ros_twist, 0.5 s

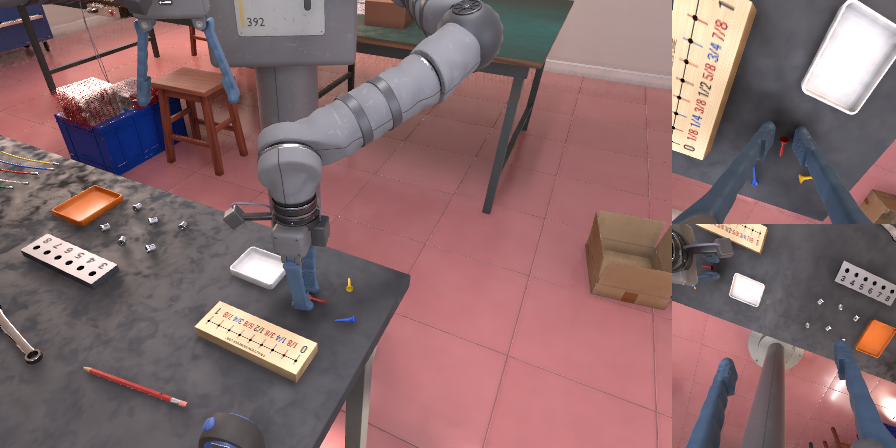R 393 -137 287, 0 0 -100, 0 -100 0, 124. L 571 34 17, 1 4 -100, -96 27 0, 24. Camera 1103 52 562, -79 5 -61, 6 100 0

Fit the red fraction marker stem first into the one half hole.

right_twist: {linear: {x: 0.000, y: 0.000, z: 0.000}, angular: {x: 0.00, y: 0.00, z: 0.00}}
right_gripper: {position: 0.124}
left_twist: {linear: {x: 0.000, y: 0.000, z: -0.003}, angular: {x: 0.00, y: 0.00, z: 0.00}}
left_gripper: {position: 0.009}
